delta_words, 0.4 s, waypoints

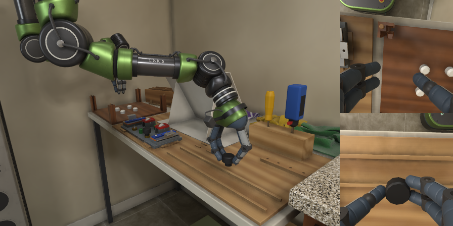R 142 285 552, 0 100 0, -67 0 75, 25, tips 0 -21 145, 12 21 146, -12 22 146. L -274 200 1166, 0 100 0, -58 0 82, 44, tips 0 31 146, 12 -30 146, -12 -30 147. Base. Camera 366, -1 28 96, 100 5 0

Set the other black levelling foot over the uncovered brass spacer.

R left 78 up 25 away 100 ccw 24 close 15t500511496i500491497m500489497 L left 1 open 1t500501500i500500500m500500500 B500500500
